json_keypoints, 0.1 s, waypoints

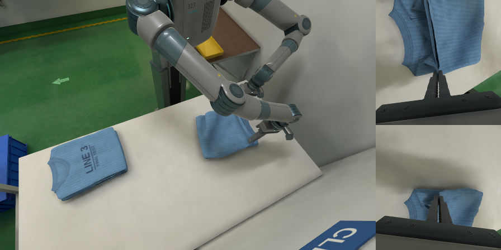R 622 3 75, -15 -31 -94, -39 -85 35, 5. L 402 104 75, -15 -31 -94, -39 -85 34, 4. Base. Camera 664 -541 921, -35 34 -87, 64 76 5
{"right": {"points": [640.1, 40.6, 187.7, 626.9, 13.8, 70.9, 617.2, -7.1, 79.3]}, "left": {"points": [419.4, 141.2, 188.1, 396.7, 93.5, 79.7, 406.3, 114.2, 71.3]}, "base": [0.0, 0.0, 0.000]}

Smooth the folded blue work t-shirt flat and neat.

{"right": {"points": [651.0, 66.4, 161.8, 636.9, 35.7, 46.2, 629.1, 18.7, 53.4]}, "left": {"points": [430.5, 166.1, 161.9, 408.8, 118.8, 53.3, 416.5, 135.8, 46.2]}, "base": [-0.1, 0.1, 0.000]}
